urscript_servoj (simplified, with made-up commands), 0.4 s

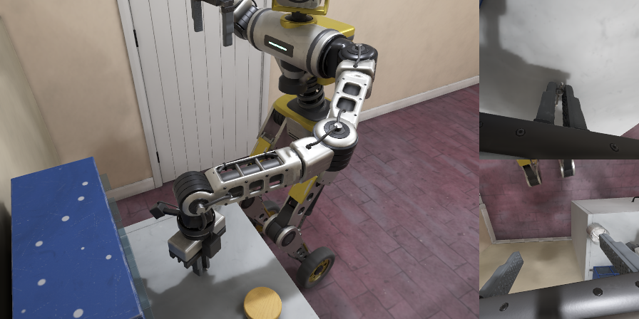R joints 145 8 -103 78 -36 98 -112, 341 17 378, 0 0 -100, 0 100 0, 110. L joints 80 34 -79 50 80 -88 121, 589 313 27, 1 0 -100, -97 -26 -1, 11. Torso joints 345. Camera 786 701 654, -48 -62 -63, -79 61 0
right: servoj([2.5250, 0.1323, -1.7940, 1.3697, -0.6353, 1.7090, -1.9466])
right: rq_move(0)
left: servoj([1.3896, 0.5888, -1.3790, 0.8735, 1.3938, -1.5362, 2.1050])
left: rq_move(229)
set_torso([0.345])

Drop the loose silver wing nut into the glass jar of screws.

right: servoj([2.5221, 0.1359, -1.7964, 1.3834, -0.6379, 1.6981, -1.9429])
left: servoj([1.4553, 0.6588, -1.3524, 1.1531, 1.4251, -1.6665, 2.2562])
left: rq_move(236)
set_torso([0.348])
